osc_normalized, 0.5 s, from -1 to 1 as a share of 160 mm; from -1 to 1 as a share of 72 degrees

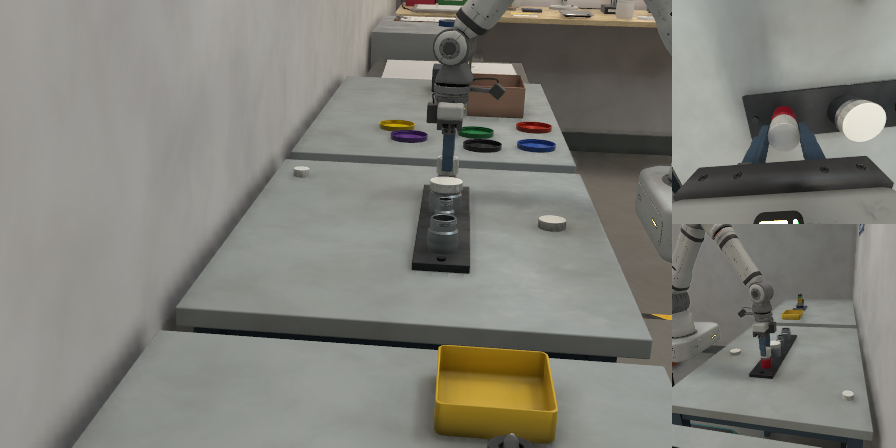R 526 -112 80, 0 1 -100, 1 100 1, 40. Base. Camera 513 1770 539, 12 -95 -30, -99 -13 2

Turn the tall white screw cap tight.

[-0.002, -0.005, -0.001, -0.004, -0.005, 0.125, 0.00, 0.000, 0.000, 0.000]
